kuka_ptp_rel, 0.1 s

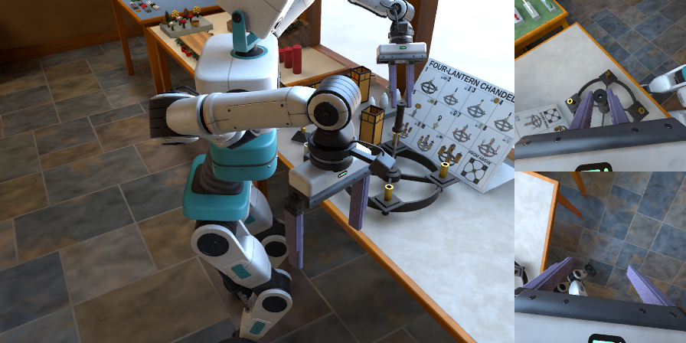R joints 30 127 -24 81 -60 105 -152, 234 -619 1145, 0 0 -100, -77 -64 0, 128. L joints 129 25 -125 87 -25 56 -54, 493 3 1069, 0 -57 -82, -100 0 0, 31. Torso joints 326. Base. Camera 171 -1184 1701, -7 81 -59, 100 5 -5

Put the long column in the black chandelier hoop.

L: PTP_REL {A1 -1.85, A2 0.26, A3 -0.55, A4 1.31, A5 -1.28, A6 -2.48, A7 -0.35}
L: GRIP(0.0)
